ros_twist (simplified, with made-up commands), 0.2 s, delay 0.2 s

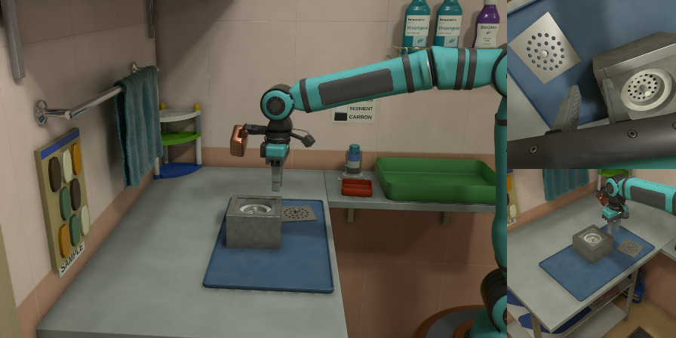R 682 -97 125, 0 1 -100, 13 99 1, 30. Camera 642 1144 607, 8 -94 -33, -100 -8 0

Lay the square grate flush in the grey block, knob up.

twist: {linear: {x: -0.071, y: -0.101, z: -0.143}, angular: {x: 0.00, y: 0.00, z: 0.00}}
gripper: {position: 0.030}
